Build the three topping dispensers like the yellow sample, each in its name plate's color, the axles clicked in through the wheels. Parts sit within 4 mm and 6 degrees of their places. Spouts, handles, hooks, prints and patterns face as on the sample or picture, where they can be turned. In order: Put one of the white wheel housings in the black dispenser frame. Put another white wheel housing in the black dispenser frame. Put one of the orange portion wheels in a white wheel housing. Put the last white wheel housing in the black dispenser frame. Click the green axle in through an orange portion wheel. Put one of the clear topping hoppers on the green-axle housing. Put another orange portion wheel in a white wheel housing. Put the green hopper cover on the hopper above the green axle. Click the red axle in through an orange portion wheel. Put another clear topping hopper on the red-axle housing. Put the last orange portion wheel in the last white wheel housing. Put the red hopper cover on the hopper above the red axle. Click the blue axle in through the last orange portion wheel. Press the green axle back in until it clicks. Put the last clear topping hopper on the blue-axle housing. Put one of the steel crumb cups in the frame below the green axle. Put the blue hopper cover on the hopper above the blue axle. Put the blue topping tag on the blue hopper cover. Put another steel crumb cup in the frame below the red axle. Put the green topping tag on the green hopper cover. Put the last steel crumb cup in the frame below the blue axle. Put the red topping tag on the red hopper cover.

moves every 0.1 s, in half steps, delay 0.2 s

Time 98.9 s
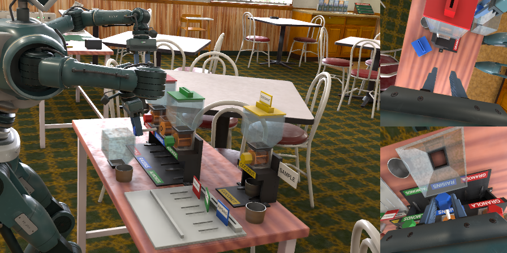C519 R466639635521597511461499592034e479574559 L461599707511597477410500457031e385558744

R520498508
R522498509
R526500512
R528500513
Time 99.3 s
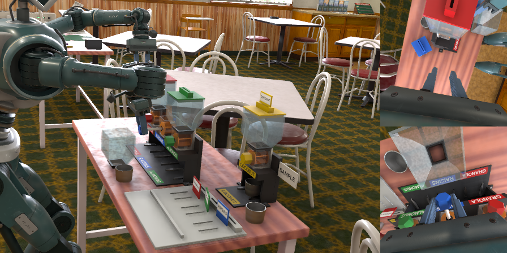C519 R471638637520597510461499592034e479574560 L461599707511597477410500457031e385558744

R518500510
R507500504
hold
hold
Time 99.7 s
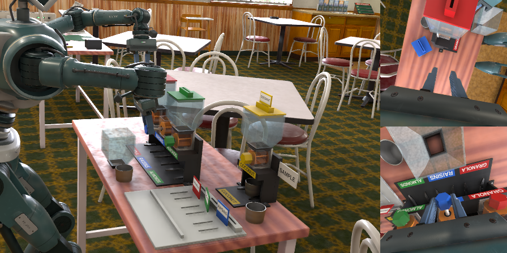C519 R475638639520597510461499592034e479574561 L461599707511597477410500457031e385558744

R483500493
R469500486
R462500482
R463500483
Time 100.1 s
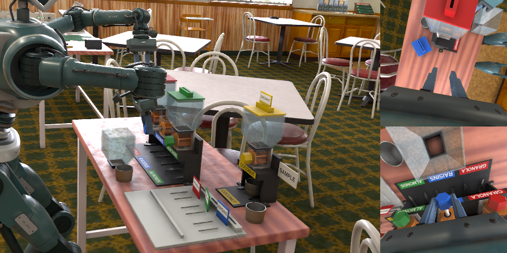C519 R471638638520597510461498592034e479574560 L461599707511597477410500457031e385558744

R476500489
hold
hold
R500500500
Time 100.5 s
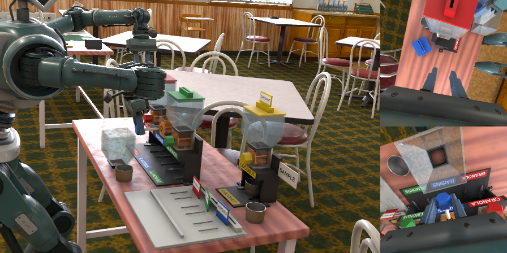C519 R466638635520597510461499592034e479575559 L461599707511597477410500457031e385558744

R499500502
R505500504498498501500
R513498506e502488507
R517498507499500502500e501490504
R517498507
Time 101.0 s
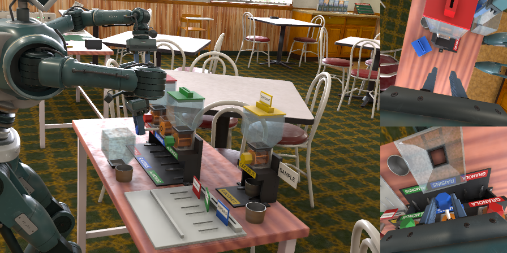C519 R468638636519598509460499592034e479574560 L461599707511597477410500457031e385558744

R517500507
R520500510
R524500511
R524500511
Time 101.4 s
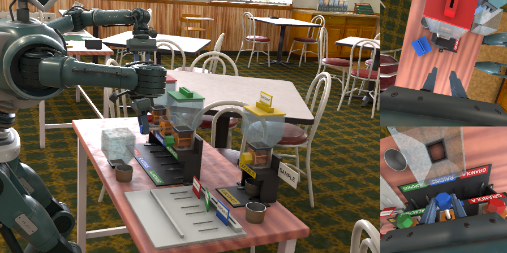C519 R472638638519598509460499592034e479573560 L461599707511597477410500457031e385558744

R515500507
hold
hold
hold
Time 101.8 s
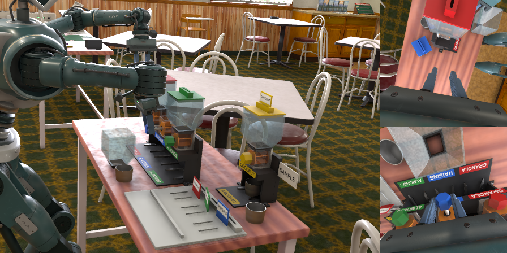C519 R475638639519598509460499592034e479574561 L461599707511597477410500457031e385558744

R483500493
R469500486
R460500481
R462500482
R476500489
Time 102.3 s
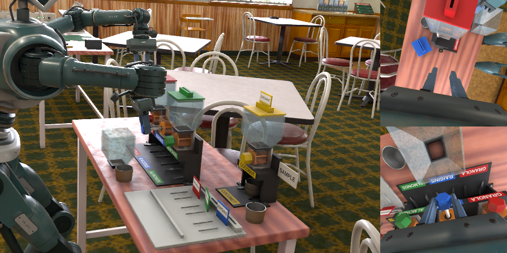C519 R468638636519598510460499592034e479574560 L461599707511597477410500457031e385558744

hold
hold
hold
R507500504
R513500506498498501500
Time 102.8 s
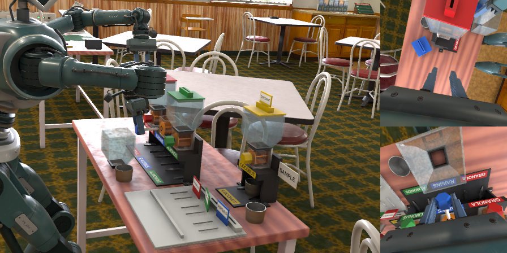C519 R466638635519598509460499592034e479574559 L461599707511597477410500457031e385558744

R517500507
R517500507500500500500
R516500509
R520500508
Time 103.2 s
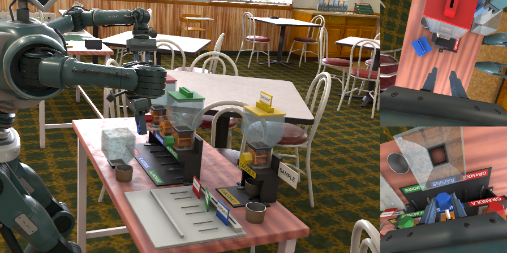C519 R469638637518598508460500592034e479574560 L461599707511597477410500457031e385558744

R524500509
R524500509
R515500507
hold
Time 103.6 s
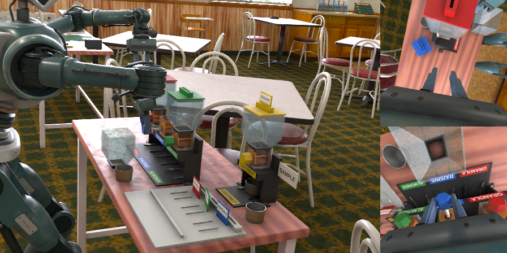C519 R473638638519598509460499592034e479574561 L461599707511597477410500457031e385558744

hold
hold
R511500505
R522500511
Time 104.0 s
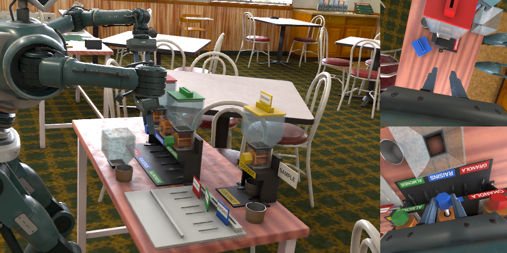C519 R475638639519598509460499592034e479574561 L461599707511597477410500457031e385558744

R528500513
R526500512
R517500507
hold
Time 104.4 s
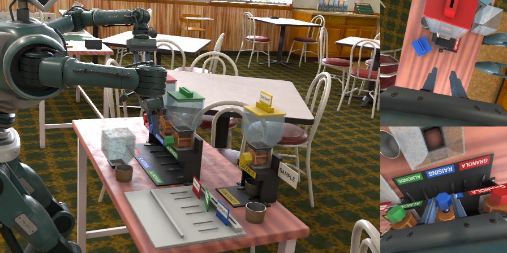C519 R480638641519598509460499592034e479574563 L461599707511597477410500457031e385558744

hold
hold
R500500500500500500510
hold
hold
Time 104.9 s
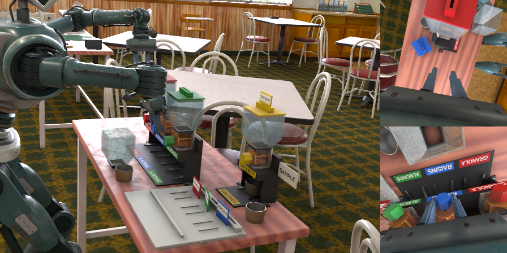C519 R480638642519598509460499592038e479574563 L461599707511597477410500457031e385558744

hold
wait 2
R493498496
R478496489501500496500
R467496486504500495500
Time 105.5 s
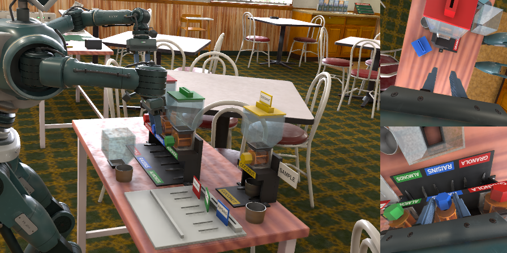C519 R480638641519598509460499592044e479574563 L461599707511597477410500457031e385558744

R463496485504500495500
R472496487503502497500e500492492
R487498494
R496500499500500500500
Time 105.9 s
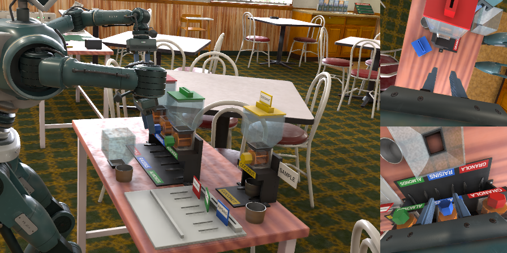C519 R473637638522597511460499592044e479574560 L461599707511597477410500457031e385558744

hold
hold
R500500500500500500464
hold
hold
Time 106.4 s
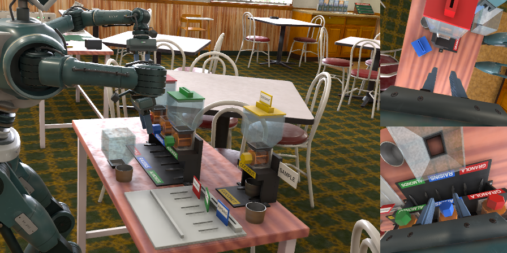C519 R473637638522597511460499592038e479573560 L461599707511597477410500457031e385558744

hold
hold
hold
hold
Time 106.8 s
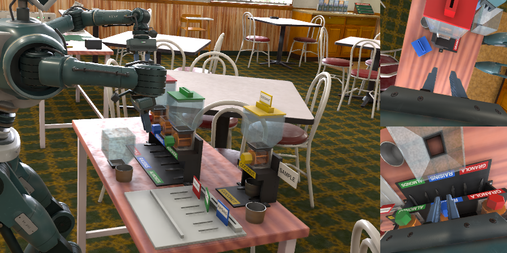C519 R473637638522597511460499592006e479573560 L461599707511597477410500457031e385558744

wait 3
R503500503
R511500505
R517500507
R519500508
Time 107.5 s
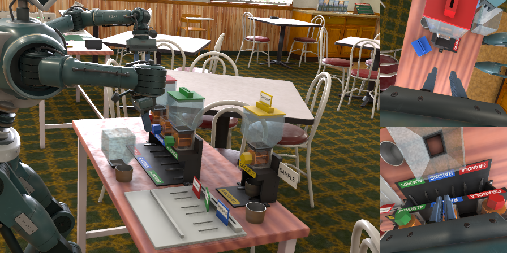C519 R474637639522597511460499592005e479573560 L461599707511597477410500457031e385558744

R518500510
R518500510
R519498508
hold
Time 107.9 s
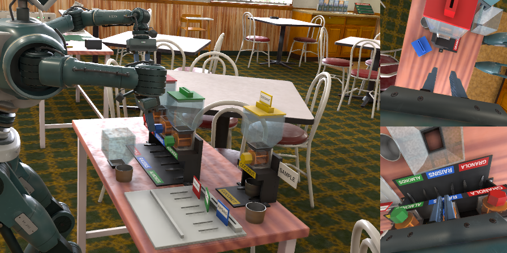C519 R476637640521597510460499592005e479573561 L461599707511597477410501457031e385558744

hold
R504498499501500496540
R495500496
R493504496503502497500
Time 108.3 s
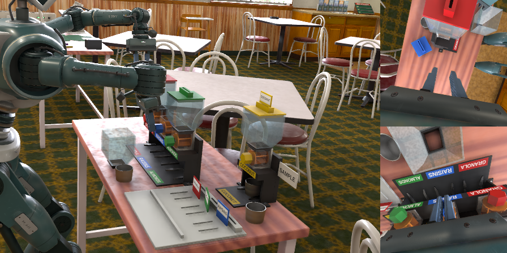C519 R476637640521597510460499592006e479573561 L461599707511597477410501457031e385558744

R495508496
R502508499
R508508502
R517504507
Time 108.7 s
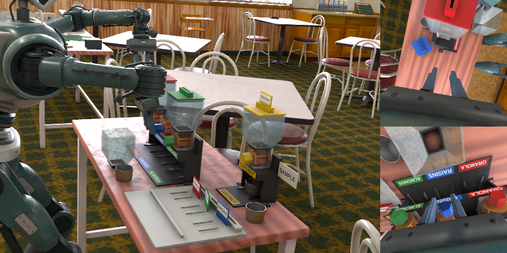C519 R476638640522597511461498592042e479574561 L461599707511597477410500457031e385558744

R522500511
R524500511
R519500508
R511500505
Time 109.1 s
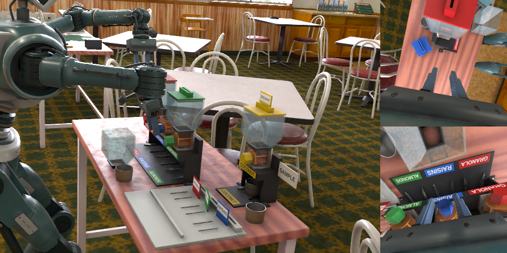C519 R480639641522597511461498592045e479575562 L461599707511597477410500457031e385558744

hold
hold
hold
R500500500500500500474
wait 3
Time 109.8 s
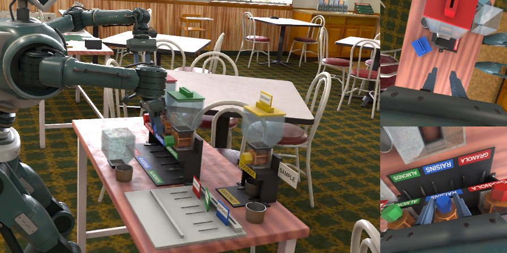C519 R481639642522597512461498592045e479575562 L461599707511597477410500457031e385558744

hold
hold
hold
hold
hold
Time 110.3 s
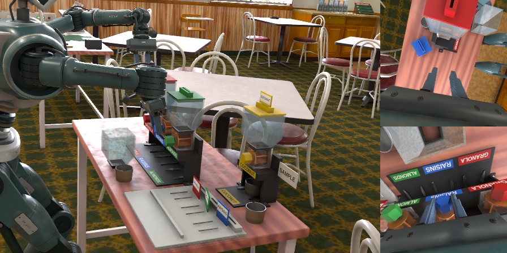C519 R481639642522597512461498592033e479575562 L461599707511597477410500457031e385558744

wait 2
R500500500504500501500
R500500500509500505500
R499500502515500507500
R498500501515500507500
R494500500
